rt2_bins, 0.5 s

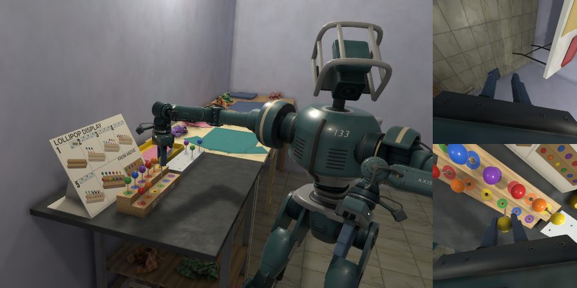R 314 -547 139, -1 0 -100, -36 -93 1, 25. L 409 217 182, 57 0 -82, 82 1 57, 28. Base. Camera 1122 424 659, -72 -62 -33, -67 74 7

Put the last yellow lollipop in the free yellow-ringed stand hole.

0 166 146 115 128 128 128 208 128 128 128 128 128 128 190 128 128 128
